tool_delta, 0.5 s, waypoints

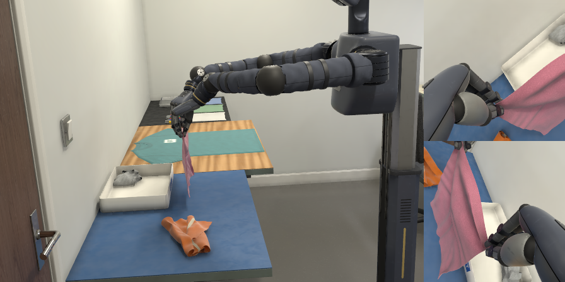R -142 473 2044, -7 99 -8, -64 -11 -76, 0, tips 13 40 125, 20 50 125, 4 48 126, -13 47 122, -28 48 109. L -135 455 1816, -11 99 1, 99 11 -8, 0, tips 15 -40 125, 20 -52 126, 4 -48 126, -13 -47 122, -28 -49 110. Base. Camera 748, -1 26 97, 100 6 0

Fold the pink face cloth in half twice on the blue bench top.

R530469547500500500500t504521492i499488495m501495497r500500500l500501500 L503545545500500500500t502479492i499513495m500507497r500500500l500499500 B500500500
